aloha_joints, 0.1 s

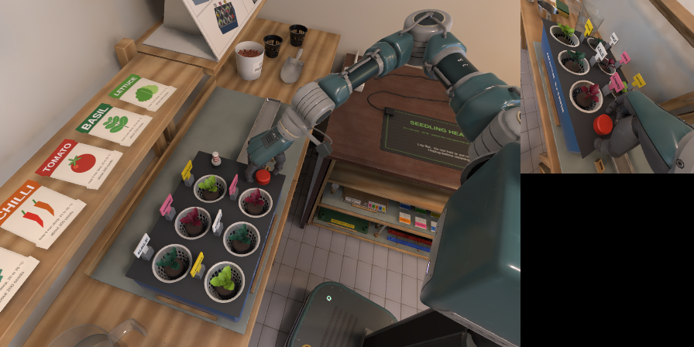R joints 89 58 -103 123 67 -43 21, 465 -77 121, 3 -1 -100, 62 78 1, 34, tips 15 13 124, 16 81 126, 6 44 69, -10 42 60, -21 40 54. Torso joints 690. Base. Camera 277 320 731, 26 -53 -81, -87 -50 5
[1.550, 1.004, -1.796, 2.142, 1.168, -0.754, 0.374, 0.36, 0.015, 0.013, 0.124, 0.016, 0.081, 0.126, 0.006, 0.044, 0.069, -0.010, 0.042, 0.060, -0.021, 0.040, 0.054, 0.690, 0.000, 0.000, 0.000]

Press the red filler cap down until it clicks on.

[1.550, 1.004, -1.796, 2.142, 1.168, -0.754, 0.375, 0.36, 0.015, 0.012, 0.124, 0.016, 0.081, 0.126, 0.006, 0.044, 0.074, -0.010, 0.039, 0.064, -0.022, 0.040, 0.058, 0.690, 0.000, 0.000, 0.000]
